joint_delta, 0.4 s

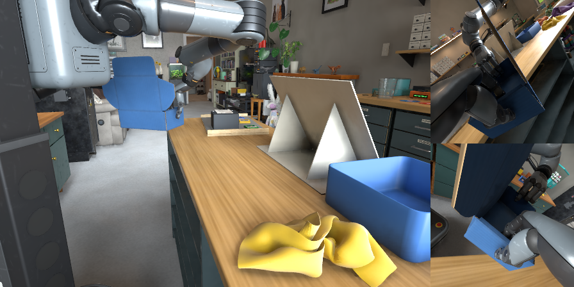R joints 53 74 -64 120 105 -50 -45, 470 -132 914, 0 0 -100, -2 100 0, 4, tips 16 38 124, 25 58 124, 6 58 124, -14 57 121. L joints 12 36 -17 118 86 -74 -49, 463 73 919, 1 -36 -93, -4 93 -36, 5, tips 22 -25 125, 24 -49 120, 6 -45 74, -13 -40 67. Torso joints 676. Base. Camera -475 -636 1096, 91 32 -27, 33 -94 -1

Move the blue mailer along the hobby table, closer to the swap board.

R500501500502499502500496t504526489i499487495m500494498r500497499 L500499500499501500499495t502486497i499508495m500501500r500500500 B500500635
